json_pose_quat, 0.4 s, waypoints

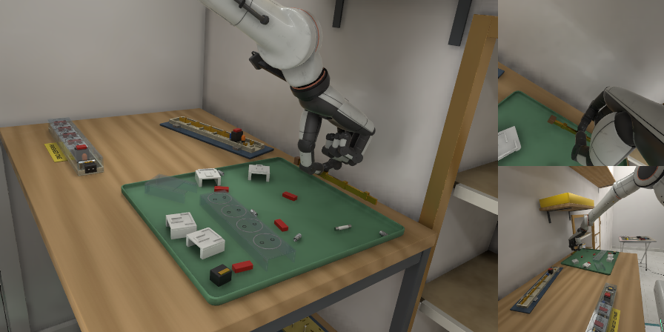R 743 -216 47, -1 1 -100, 100 -3 -1, 0, tips 25 56 154, 27 76 157, 9 64 89, -15 61 80, -31 59 72. Camera 207 -762 365, 51 77 -38, 85 -53 8
{"arm": {"position": [0.743, -0.216, 0.047], "rotation": [0.007, -0.719, -0.695, 0.002], "gripper": 0.000, "thumb": [0.025, 0.056, 0.154], "index": [0.027, 0.076, 0.157], "middle": [0.009, 0.064, 0.089], "ring": [-0.015, 0.061, 0.080], "little": [-0.031, 0.059, 0.072]}}

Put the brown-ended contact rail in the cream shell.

{"arm": {"position": [0.687, -0.201, 0.046], "rotation": [0.006, -0.669, -0.743, -0.001], "thumb": [0.026, 0.063, 0.151], "index": [0.028, 0.069, 0.153], "middle": [0.009, 0.063, 0.089], "ring": [-0.014, 0.061, 0.080], "little": [-0.030, 0.059, 0.073]}}
